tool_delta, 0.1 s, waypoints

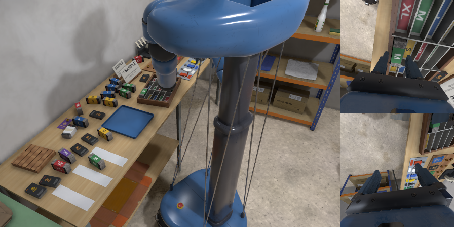R 193 823 1492, -10 95 30, -96 -18 23, 94. L -30 959 1477, 5 99 16, -96 0 28, 46. Base. Camera 1040, -2 63 77, 100 3 0

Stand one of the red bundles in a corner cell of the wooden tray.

R500500500 L519510475500500499500 B500500500
